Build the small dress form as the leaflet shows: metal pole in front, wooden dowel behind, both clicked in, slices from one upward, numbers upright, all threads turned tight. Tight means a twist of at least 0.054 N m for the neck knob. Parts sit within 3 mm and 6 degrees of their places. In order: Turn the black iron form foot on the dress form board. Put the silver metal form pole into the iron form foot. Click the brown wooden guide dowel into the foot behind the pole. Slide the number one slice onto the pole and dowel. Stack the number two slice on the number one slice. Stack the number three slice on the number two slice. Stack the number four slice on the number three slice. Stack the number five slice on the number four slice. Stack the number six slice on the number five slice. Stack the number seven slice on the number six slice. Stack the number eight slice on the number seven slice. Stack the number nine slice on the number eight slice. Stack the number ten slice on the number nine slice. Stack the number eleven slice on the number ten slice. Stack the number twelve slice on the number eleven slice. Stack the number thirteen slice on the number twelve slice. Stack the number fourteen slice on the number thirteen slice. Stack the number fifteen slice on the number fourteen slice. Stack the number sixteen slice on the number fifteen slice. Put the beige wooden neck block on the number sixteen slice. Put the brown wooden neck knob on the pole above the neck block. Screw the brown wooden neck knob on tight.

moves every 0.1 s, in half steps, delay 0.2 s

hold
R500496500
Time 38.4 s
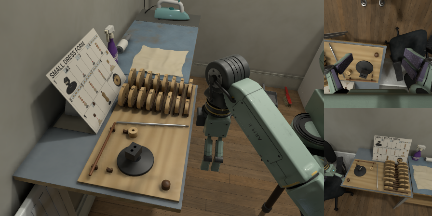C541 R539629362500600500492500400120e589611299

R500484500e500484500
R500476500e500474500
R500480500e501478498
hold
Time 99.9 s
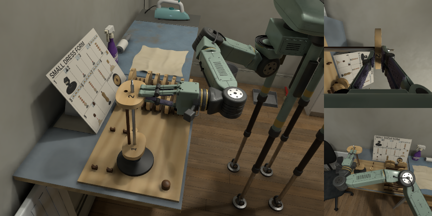C541 R495611391400500510500400500015e550609475

R500596500e500514488
R500598500e500518484
R500598500e504514480
R500590500e502520480
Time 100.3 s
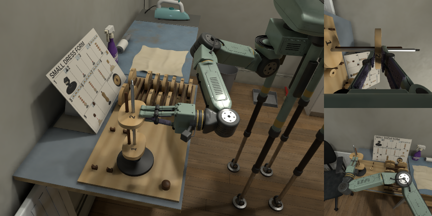C541 R495632392400500510500400500015e549613473

R500574500e498526483
R500560500e503516483
R500542500e506504485
R500524500500498500510e504500493
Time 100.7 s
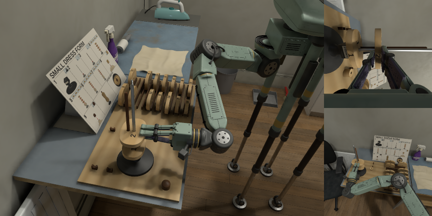C541 R495651392401500510500400500015e550617469

R500508500500498500505
hold
hold
hold
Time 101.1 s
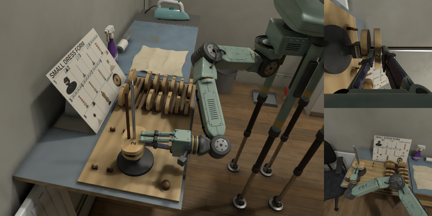C541 R495656392400500509500400500021e550617468

hold
R515498497
R533498498500500500510
R547498506500500496500
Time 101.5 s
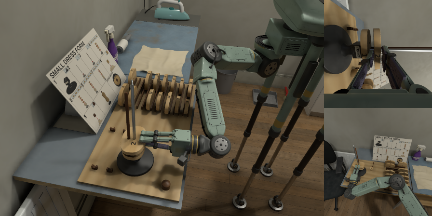C541 R496656391400500509500400500020e550617467

R547496519499500490500
R529494546497500480500
R509490571494502469500
R492488585493502464500
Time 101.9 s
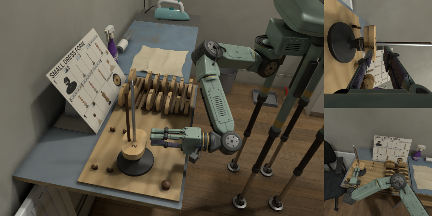C541 R505655396401508508492400501030e550613472

R484490583495500463500
R476492580495500463500
R472494576494500462500e484502608
R467494576494502462500e481526608
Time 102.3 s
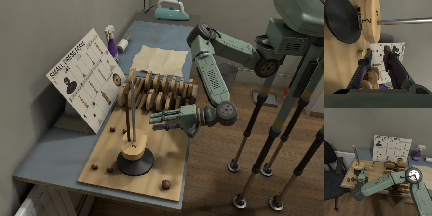C541 R502652414407535507465406506030e546606495

R462496573494502462500e489524597
R458496571494500462500e500514587
R458496571495500463500e505512578
R460498567494502465500e505514565
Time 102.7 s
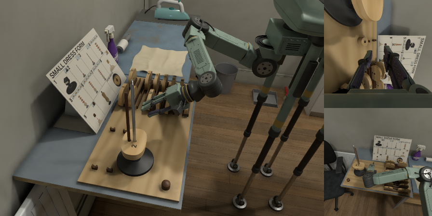C541 R494651430421561505440421510030e544610517

R458498568495502463500e505518558
R459498566495500463500
R458498568495502463500
R459498566494502465500
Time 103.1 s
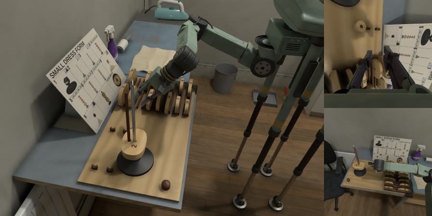C541 R485651445441581503420442514030e545614530

R458498568495502463500
R459496569495502463500
R460496567497502464500e497498489
R459496566497502464500
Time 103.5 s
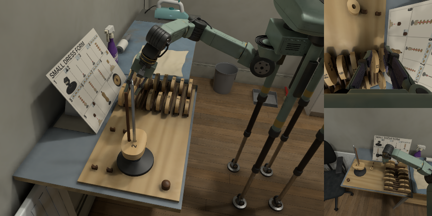C541 R476650460467594500407467517030e545617533

R460498564496502466500
R465518558497502469500
R471536548498500474500
R483550527501500487500
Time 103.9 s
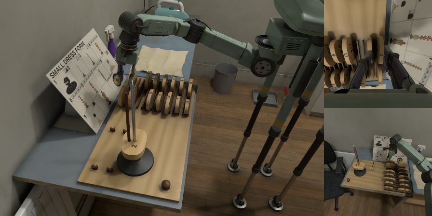C541 R468651474493600497402494518030e542618525

R492558510
R497548501
R500534500
R500520500
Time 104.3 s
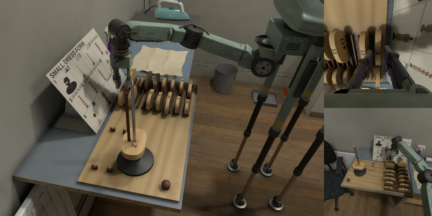C541 R465662478500600497402500518030e541623524

hold
hold
hold
R500500500500500500470
hold
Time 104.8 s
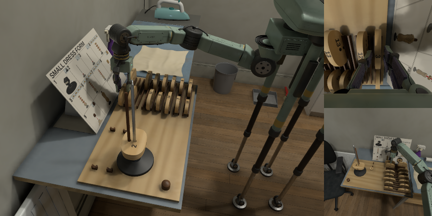C541 R465665478499600497402500518030e541625526

hold
hold
hold
hold
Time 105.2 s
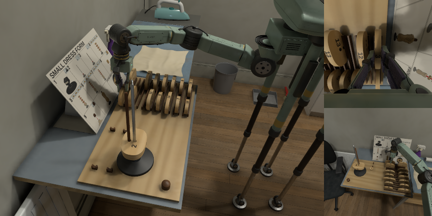C541 R465665478499600497402500518015e541625526

hold
hold
R500490500
R500474500
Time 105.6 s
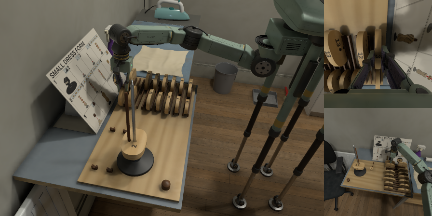C541 R465665478499600497402500518015e541625526

R500448500
R501422498
R503410490502500505500
R508410473502500517500
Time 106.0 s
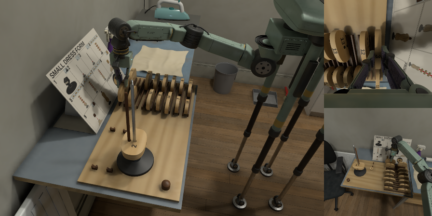C541 R465654478500600497402500518015e541619522

R513416457503498527500
R515428444503498531500
R518438439504500534500
R519442437503500536500
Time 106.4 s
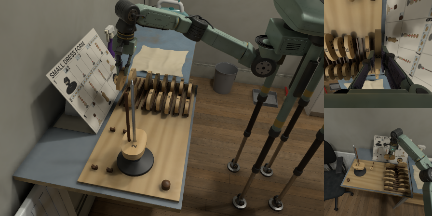C541 R468636469481598499403482517015e545609522

R520444436503498536500
R519446437503498536500e508484493
R520446436505498537500e502492485
R519446437505498537500e498496478
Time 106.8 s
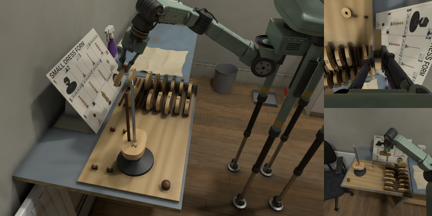C541 R472623455455589502412455516015e548602522

R522444436505498537500e499494472
R522446436505498537500e495498463
R522448436506500535500e497496460
R522448436506500538500e503488458
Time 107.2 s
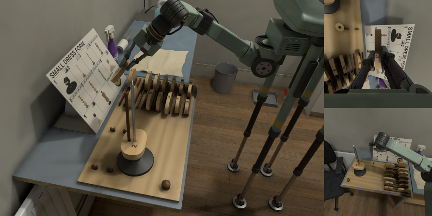C541 R477611441432573504428432512015e548602516

R523446435506500538500e501494453
R523448435505500537500e502496451
R523454435506498538500e503496449
R524456433506500538500e503502445
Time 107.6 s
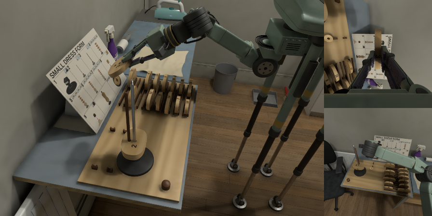C541 R481599426414551507449414509015e548600505

R526460432506500538500e507498442
R528464429506500538500
R529472427506500538500
R530482430506500535500
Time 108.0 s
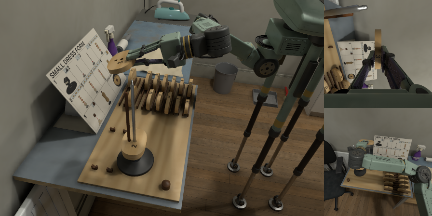C541 R488589409403521510480402504015e550599493

R527496435504500530500
R524508440504500521500
R520518452503500511500
R515520465
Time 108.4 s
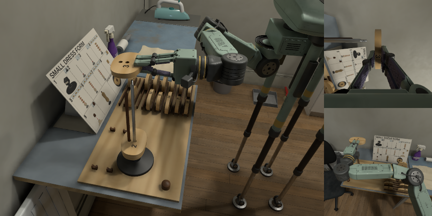C541 R493589396401502511498400500015e553599480

R507516479499498502500
R503508490
hold
hold
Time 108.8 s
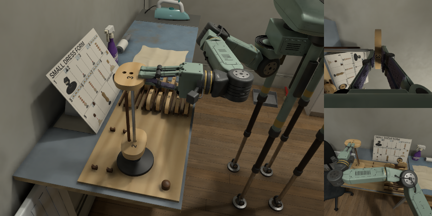C541 R495592391400500510500400500015e554601475

hold
R500510500501500498500
R502524501
R502534501
R500538500
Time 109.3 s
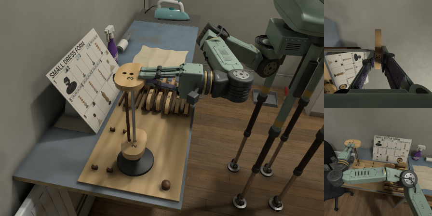C541 R495594391400501510499400500015e554602475

R500548500
R500560500
R498572499
R500582500
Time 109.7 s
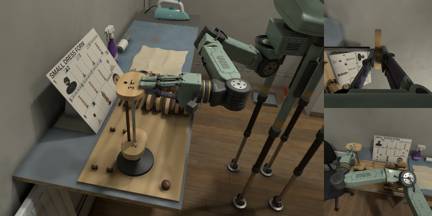C541 R495604391400501510499400500015e551606476

R500590500501502498500e492524493
R500602500e499516490
R500606500e502514485
R500606500e504514481
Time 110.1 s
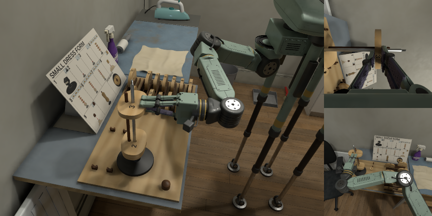C541 R495622391401501510499400500015e549611474

R500592500e504514481
R501578498e504512480
R500560500e503510486
R500538500500500500510
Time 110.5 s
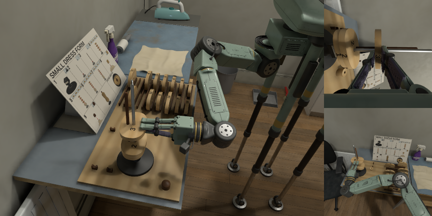C541 R495644391401501510499400500015e550615470

R499520502500500500505
hold
hold
hold
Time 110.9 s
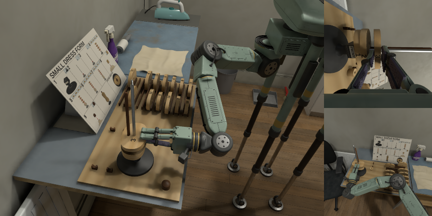C541 R495652391401501510499400500020e550617468

hold
R517498498
R535498499500500500510
R545498505500500496500
R546496521499500490500
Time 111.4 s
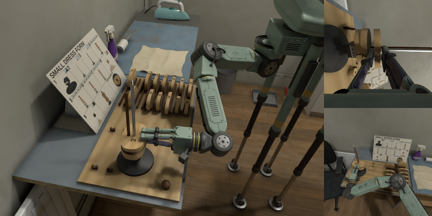C541 R498652391401501510499400500020e551616468

R529494555496500479500
R510490585494500469500
R497490599493500467500
R493492604493500464500
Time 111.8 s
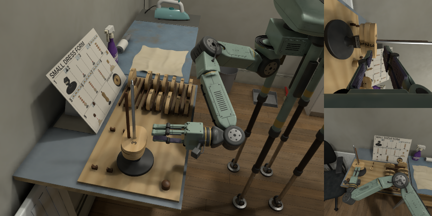C541 R505651399401512509488401501030e548610479

R489496602494500462500
R488498601494502462500
R487500602494502462500
R487502598494502462500e499526621
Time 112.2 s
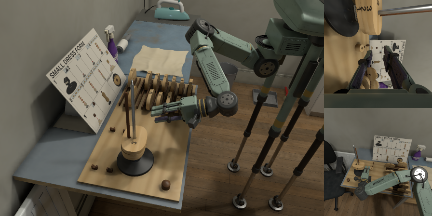C541 R504649421408539507461408506030e545605507

R486502600494502462500e498552615
R483502600495502463500e509544611
R483502600495502463500e520532600
R485502597495502463500e527522591
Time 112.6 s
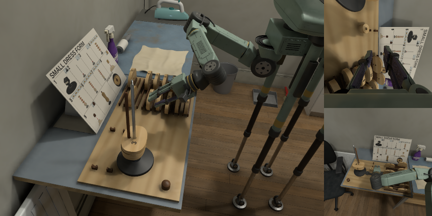C541 R502649443423564505437423511030e547612533

R485504597495502463500e535508581
R486502600495502460500e534512574
R488500596494502462500e528522561
R486502600495502463500e525526553
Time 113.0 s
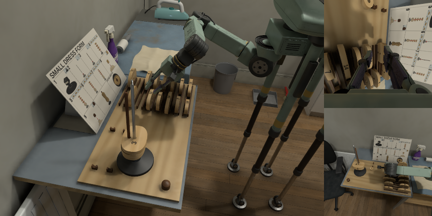C541 R498650465444583503418444514030e553616552

R487504598497502464500
R486502595496502461500e520506530
R486500595496502461500e520492522
R489504594497502464500e521478516
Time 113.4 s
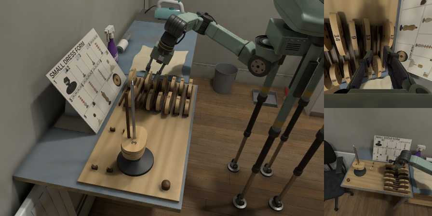C541 R496650487470595500406470517030e559620561

R490520584499502470500e514490512
R491538566499502477500e509498509
R493552537499500486500e509500509
R498556512500500496500e506510510
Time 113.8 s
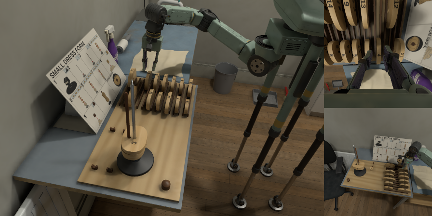C541 R493653506495600497402496518030e562618565

R500548500e502516508
R501536498
R500518500
hold
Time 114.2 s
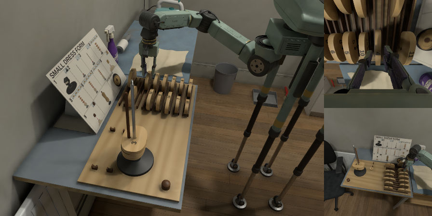C541 R493664509500600497402500518030e563621566

hold
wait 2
R500500500500500500470
hold
hold
